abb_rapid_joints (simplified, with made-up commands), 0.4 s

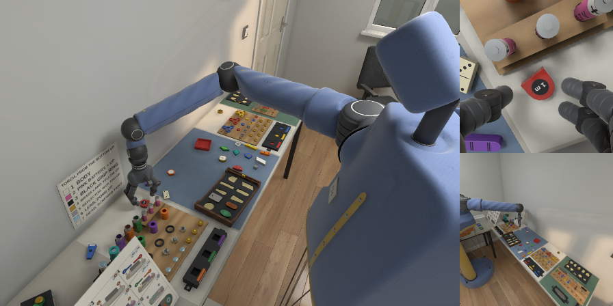R joints 82 45 -103 86 -71 -5 85, 812 -358 874, 0 0 -100, 70 71 0, 54, tips 0 -38 177, 15 38 178, -15 38 178. Torso joints 844. Base. Camera 383 504 1901, 6 -77 -63, -99 -14 7
MoveAbsJ [81.6,44.6,-102.9,85.5,-70.6,-5.0,85.2], v10, fine, tool0;
g_MoveTo 53.6;
Set_thumb [0.0,-38.4,176.6];
Set_index [15.2,37.6,178.3];
Set_middle [-15.2,37.8,178.2];
Set_torso [843.7];
Set_base [0.0,0.0,0.0];

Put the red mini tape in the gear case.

MoveAbsJ [80.0,44.1,-103.0,84.5,-69.2,-5.8,84.6], v60, fine, tool0;
Set_thumb [0.0,-39.0,176.6];
Set_index [15.2,37.3,178.3];
Set_middle [-15.2,37.4,178.2];
